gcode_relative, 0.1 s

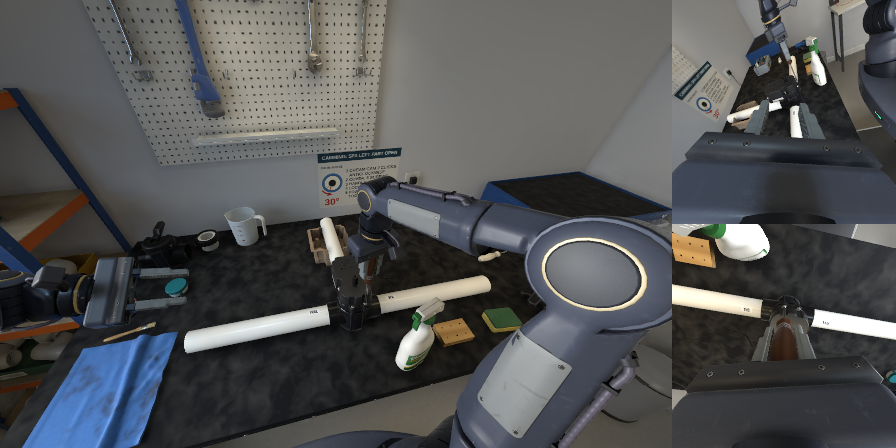R 432 -195 284, 0 0 -100, -24 97 0, 27. L 403 210 374, 14 -94 -30, -88 3 -48, 42. Base. Camera 55 -18 744, 78 -18 -60, -23 -97 0

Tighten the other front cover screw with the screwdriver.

T1 G91 G1 X0.0 Y0.0 Z0.0 A-0.2 B0.0 C-12.4 S0.0
